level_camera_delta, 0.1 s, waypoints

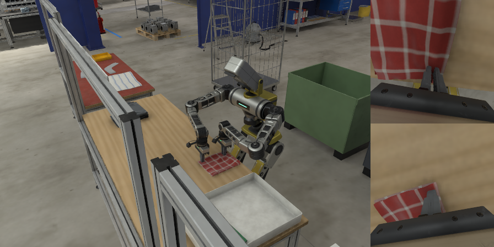R 40 1160 1483, -1 100 0, -41 0 91, 0. L 185 1161 1548, -1 100 0, -40 -1 92, 8. Base. Camera 1977, -3 51 86, 100 6 0

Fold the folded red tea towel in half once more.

R501503497501500499500 L503504496500499499495 B500500500
